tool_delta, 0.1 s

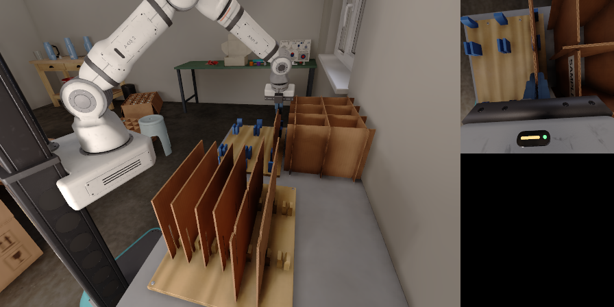R 190 330 883, 10 93 36, 96 0 -27, 3. Base. Camera 502, -3 52 86, 100 6 0

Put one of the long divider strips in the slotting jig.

R500500500500500500525 B500500500
